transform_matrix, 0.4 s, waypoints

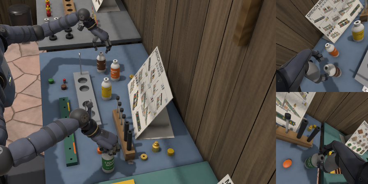R 487 -423 121, 0 0 -100, 94 -34 0, 18, tips 15 28 124, 24 61 126, 6 60 125, -10 40 65, -22 39 59. L 608 292 153, 0 0 -100, -87 49 0, 49, tips 15 -15 125, 24 -79 126, 6 -79 125, -10 -40 66, -22 -39 60. Base. Camera 315 -1221 1129, 26 72 -64, 96 -29 5
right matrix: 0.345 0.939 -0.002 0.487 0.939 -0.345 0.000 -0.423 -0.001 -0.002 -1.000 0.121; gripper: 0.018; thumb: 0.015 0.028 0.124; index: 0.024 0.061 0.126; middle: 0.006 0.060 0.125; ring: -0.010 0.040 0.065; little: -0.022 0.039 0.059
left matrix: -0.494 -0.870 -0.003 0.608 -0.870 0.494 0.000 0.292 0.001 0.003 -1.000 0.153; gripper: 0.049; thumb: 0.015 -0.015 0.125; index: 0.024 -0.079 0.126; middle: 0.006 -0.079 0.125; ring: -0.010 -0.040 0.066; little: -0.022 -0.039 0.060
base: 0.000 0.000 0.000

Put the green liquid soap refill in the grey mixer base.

right matrix: 0.344 0.939 -0.002 0.490 0.939 -0.344 0.000 -0.418 -0.001 -0.002 -1.000 0.149; gripper: 0.003; thumb: 0.017 0.047 0.120; index: 0.022 0.050 0.123; middle: 0.006 0.053 0.122; ring: -0.010 0.040 0.060; little: -0.020 0.040 0.055
left matrix: -0.494 -0.870 -0.003 0.608 -0.870 0.494 0.000 0.292 0.001 0.002 -1.000 0.154; little: -0.021 -0.038 0.060
base: 0.000 0.000 0.001
